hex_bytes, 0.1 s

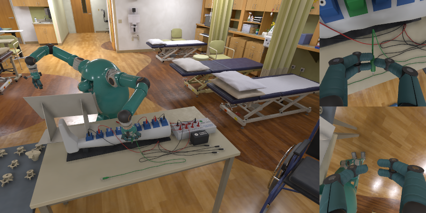R -998 653 1437, 2 100 0, -78 2 62, 19, tips 0 -18 130, 12 17 131, -12 18 130. L -158 753 918, 8 93 34, 100 -8 -2, 2, tips 0 11 129, 12 -8 130, -12 -9 130. Base. Camera 912, 1 49 87, 100 -2 0

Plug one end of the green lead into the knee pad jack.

800800800800800800D9D8008008008008008008008008008558417F985587D68AFFF800800800800800800800800800800800800
